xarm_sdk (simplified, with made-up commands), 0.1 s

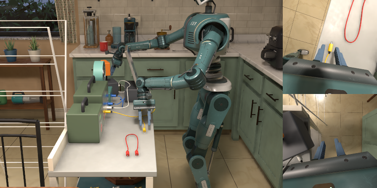R 638 -392 910, 41 -10 -91, 17 -97 18, 30. L 399 381 841, -4 41 -91, 100 8 -1, 32. Base. Camera 417 1870 1494, 0 -95 -31, -100 0 0
right.set_servo_cartesian([638.3, -392.0, 909.8, 168.8, -22.2, 14.3])
right.set_gripper_position(236)
left.set_servo_cartesian([398.5, 381.4, 841.1, -179.4, -24.6, 94.1])
left.set_gripper_position(245)
base.move(0.0, 0.0, 0.0)

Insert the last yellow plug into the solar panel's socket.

right.set_servo_cartesian([638.3, -392.1, 909.7, 168.8, -22.2, 14.3])
left.set_servo_cartesian([402.8, 384.0, 837.6, -179.7, -24.8, 93.7])
